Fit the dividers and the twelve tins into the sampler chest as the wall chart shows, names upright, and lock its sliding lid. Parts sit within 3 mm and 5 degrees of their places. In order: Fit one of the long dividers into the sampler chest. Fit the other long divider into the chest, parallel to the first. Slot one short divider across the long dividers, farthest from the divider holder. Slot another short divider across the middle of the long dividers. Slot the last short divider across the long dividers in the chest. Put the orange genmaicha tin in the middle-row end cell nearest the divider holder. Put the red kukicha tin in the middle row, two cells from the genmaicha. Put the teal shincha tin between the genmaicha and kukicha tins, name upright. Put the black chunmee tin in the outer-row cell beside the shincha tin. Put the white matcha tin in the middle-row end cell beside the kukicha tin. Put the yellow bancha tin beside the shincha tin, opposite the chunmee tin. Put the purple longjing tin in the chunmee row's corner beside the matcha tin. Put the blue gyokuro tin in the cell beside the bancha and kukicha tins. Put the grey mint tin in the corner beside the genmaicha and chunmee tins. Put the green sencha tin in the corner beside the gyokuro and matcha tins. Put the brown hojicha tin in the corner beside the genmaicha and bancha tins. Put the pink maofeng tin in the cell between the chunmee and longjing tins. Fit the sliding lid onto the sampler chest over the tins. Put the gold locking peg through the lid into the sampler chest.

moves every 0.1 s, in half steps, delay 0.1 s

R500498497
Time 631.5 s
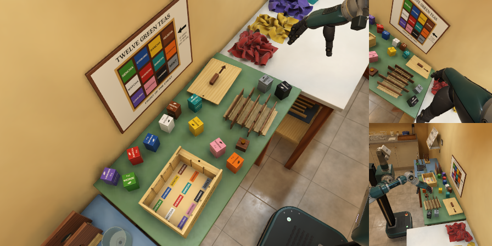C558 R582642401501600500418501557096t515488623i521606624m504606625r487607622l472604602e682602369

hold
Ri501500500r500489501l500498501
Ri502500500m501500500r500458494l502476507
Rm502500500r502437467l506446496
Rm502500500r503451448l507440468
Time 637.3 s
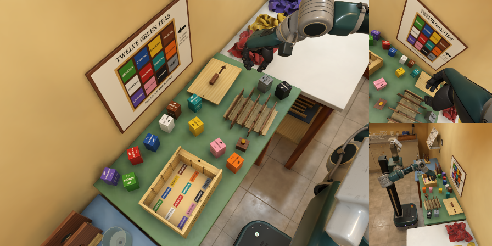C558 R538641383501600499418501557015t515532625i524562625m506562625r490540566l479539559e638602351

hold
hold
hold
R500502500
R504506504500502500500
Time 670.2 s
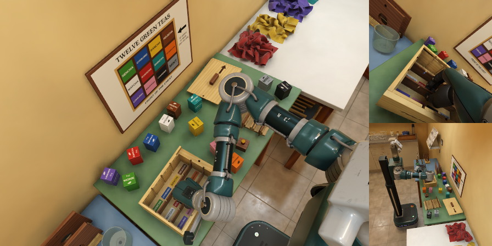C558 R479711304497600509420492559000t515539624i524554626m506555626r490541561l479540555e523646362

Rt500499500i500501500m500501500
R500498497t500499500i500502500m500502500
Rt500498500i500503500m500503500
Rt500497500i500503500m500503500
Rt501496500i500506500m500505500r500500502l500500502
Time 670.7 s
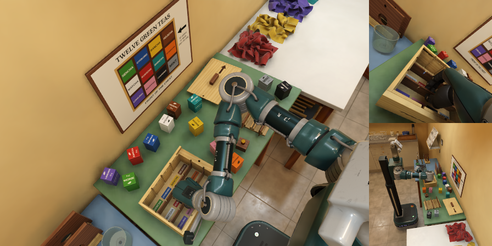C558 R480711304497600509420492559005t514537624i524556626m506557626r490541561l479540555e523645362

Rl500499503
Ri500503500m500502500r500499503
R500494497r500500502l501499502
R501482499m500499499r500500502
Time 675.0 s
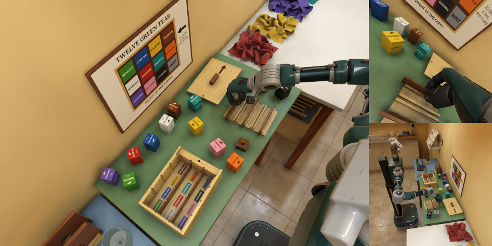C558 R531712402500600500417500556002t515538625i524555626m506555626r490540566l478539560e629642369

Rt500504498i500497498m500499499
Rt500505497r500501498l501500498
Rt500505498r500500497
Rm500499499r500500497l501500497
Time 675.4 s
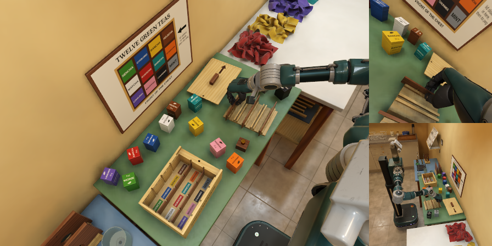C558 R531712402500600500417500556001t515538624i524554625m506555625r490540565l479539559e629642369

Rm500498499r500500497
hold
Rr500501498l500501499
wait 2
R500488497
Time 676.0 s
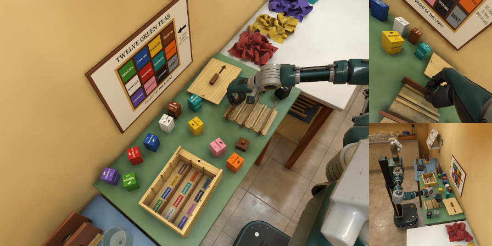C558 R531712402500600500417500556001t515538624i524554625m507555625r490541561l479540555e629642369

R500472494
R498436493
R495408488500498500500
R486402471500488500500
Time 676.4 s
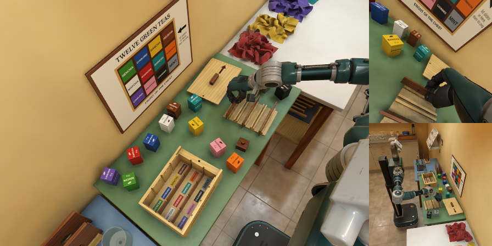C558 R531707402500600500417500557001t515538624i524554625m507555625r490541561l479540555e630642368

R473416449500478500500t501504498l500500499
R451448419501466499500
R436476395501454499500
R425496377499446499500
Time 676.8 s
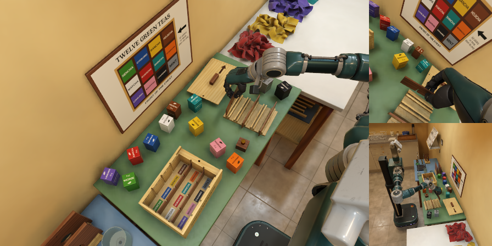C558 R526690393500600501411499545001t515538624i524554625m507555625r490541561l478540555e629641369

R422498371499444499500
R420500367500444500500
R421500366499444501500
R421498366499442501500
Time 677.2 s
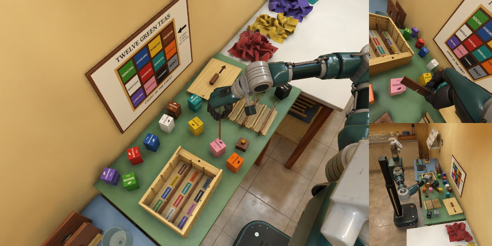C558 R510690368501600501400501508001t515538624i524554625m507555625r490541560l478540555e616640377

R421498366499442501500
R421498366500442500500
R421500366500444500500
R420500367499444501500
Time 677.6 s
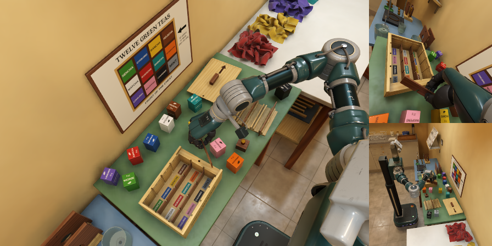C558 R494690342500600500405501468001t515538624i524554625m507555625r490541560l478540555e592640384

R423498367499444501500
R426498373499446501500
R432498381499450501500
R445498403499458501500
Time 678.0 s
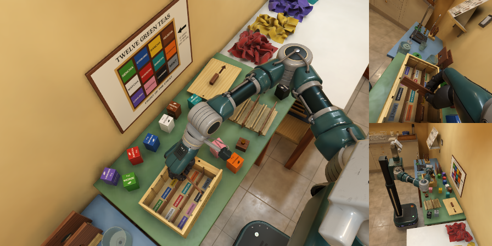C558 R479690316500600501425501434001t515538624i524554625m507555625r490541560l478540555e561642382

R461498430499470501500t502504499
R479500460500484500500
R492500482
R498498493501498501500
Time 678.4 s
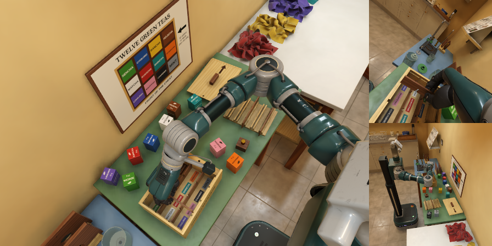C558 R470690301500600500441500419001t516538624i524554625m507555625r490541560l478540555e543644376

hold
R500500497499500501500
hold
hold
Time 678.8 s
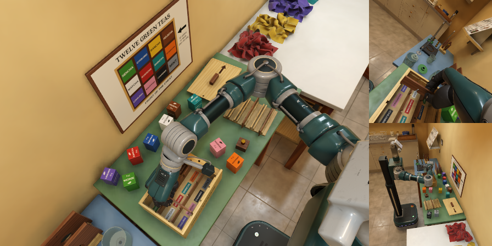C558 R469690300500600500442500419001t516538624i524554625m507555625r490541560l478540555e543644375

hold
hold
R500504497499500501500
R499508499496498504500
R499510499493498507500
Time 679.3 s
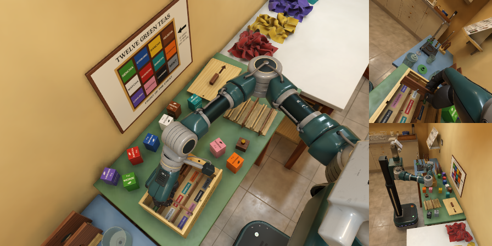C558 R469690300499600499442499419001t516538624i524554625m507555625r490541560l478540555e543645375

R499510499493500507500
R499506499
hold
hold
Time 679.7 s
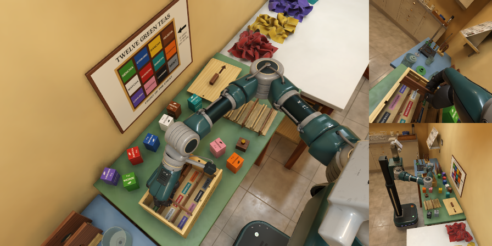C558 R469692301495600495442493418001t516538624i524554625m507555625r490541560l478540555e545648376

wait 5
R503500497500498500500
R503504497
R501508499
R500512497
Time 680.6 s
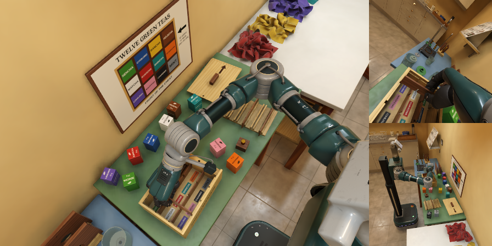C558 R469692301495600495443493418001t516538624i524554625m507555625r490541560l478540555e545648376

R500514497
R500516497
R500516497
R500512497
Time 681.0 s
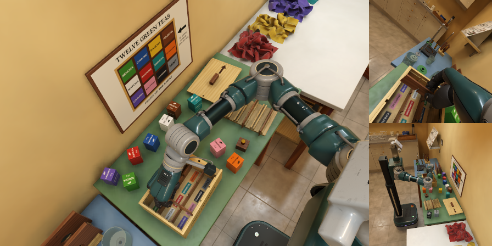C558 R469695301495600495443493418001t516538624i524554625m507555625r490541560l478540555e546649376

R501508496
R503504497t500504499
hold
hold
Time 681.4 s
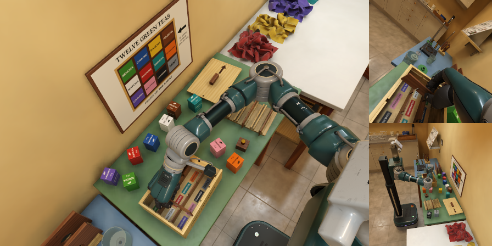C558 R469697300495600495443493418001t516538624i524554625m507555625r490541560l478540555e546651376

R500500497
hold
hold
hold
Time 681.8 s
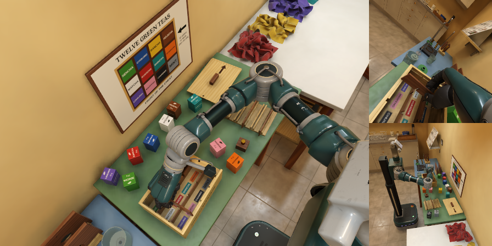C558 R469697300495600495443493418001t516538624i524553625m507555625r490541560l478540555e546651376

R500496497
R500492497
R500484497
R501478499
R503472497
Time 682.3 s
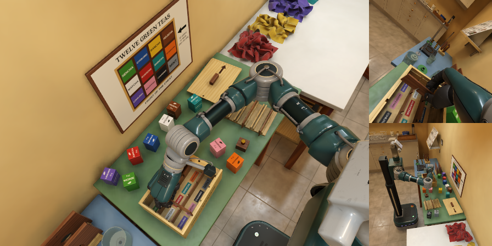C558 R469696301495600495443493418001t516538624i524554625m507555625r490541560l478540555e546650376

R501472496
R500474497
R500476497
R501480499
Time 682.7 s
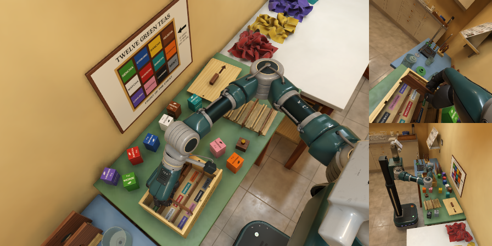C558 R469690300495600495443493418001t516538624i524554625m507555625r490541560l478540555e545648376

R501486496
R500494497
hold
Rt499504499
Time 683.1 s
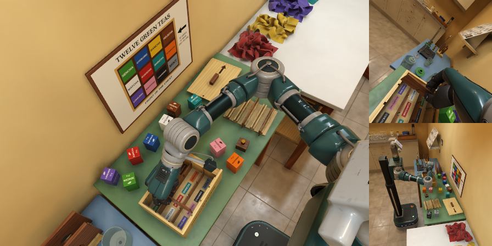C558 R469687300495600495443493418001t516538624i524554625m507555625r490541560l478540555e545646376

hold
hold
hold
hold
R504498496506502508500e509490505
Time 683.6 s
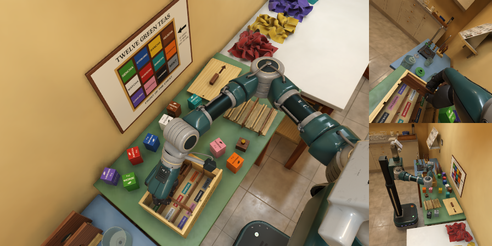C558 R469687301495600495443493418001t516538624i524553625m507555625r490541560l478540555e545646376

R505498494512502516500
R505498494515502522500
R502502494514504520500
R501516496509502514500
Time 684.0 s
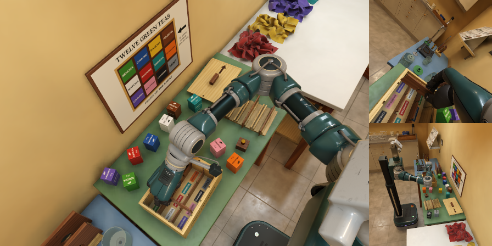C558 R469687300486599502443493418001t516538624i524553625m507555625r490541560l478540555e546644377

R501530496
R500526497501500501500
hold
hold
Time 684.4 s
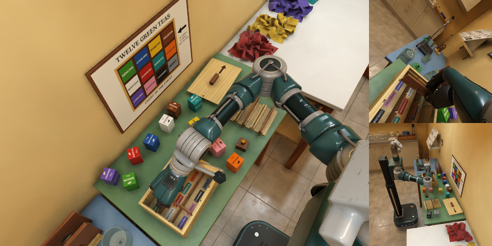C558 R469691300480598506442493419001t516538624i524553625m507555625r490541560l478540555e547646377

R503500497
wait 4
R501500496
R501504496
R501508496
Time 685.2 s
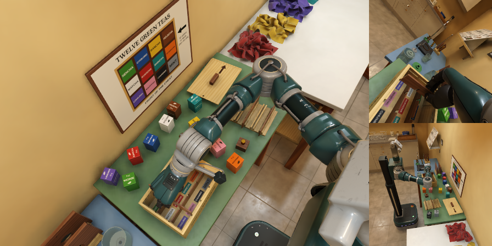C558 R469692300480598506442493419001t516538624i524553625m507555625r490541560l478540555e547646377

R500510497
R500510497
hold
hold
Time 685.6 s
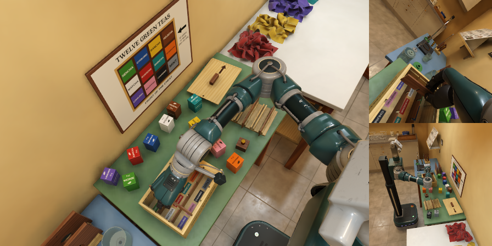C558 R469694300480598506442493419001t516538624i524553625m507555625r490541560l478540555e547647377

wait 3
R501500499
R501500499499500499500
R501502499
R500506497
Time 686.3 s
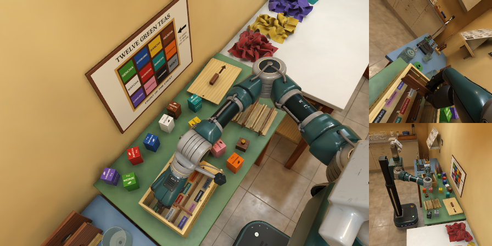C558 R469694300480598505442493419001t516538624i524553625m507555625r490541560l478540555e548648377

R500510497
R500510497
R501510499
R501508499
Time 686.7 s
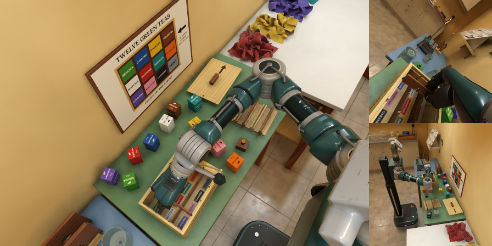C558 R469695300481598505442493419001t516538624i524553625m507555625r490541560l478540555e548649377

hold
hold
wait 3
R501502496
R501506496e500498500
